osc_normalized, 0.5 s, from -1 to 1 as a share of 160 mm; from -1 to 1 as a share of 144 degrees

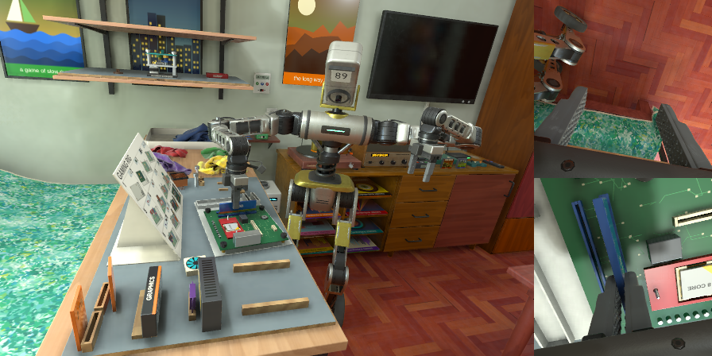R 471 -330 79, 0 0 -100, 86 51 0, 6. L 291 301 208, 0 0 -100, 92 38 0, 71. Base. Camera 1404 -118 558, -93 -11 -36, -15 99 8

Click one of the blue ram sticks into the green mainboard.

[-0.004, 0.001, -0.070, 0.000, 0.000, 0.000, 0.99, 0.000, 0.000, 0.000, 0.000, 0.000, 0.000, -0.28, 0.000, 0.000, 0.000]
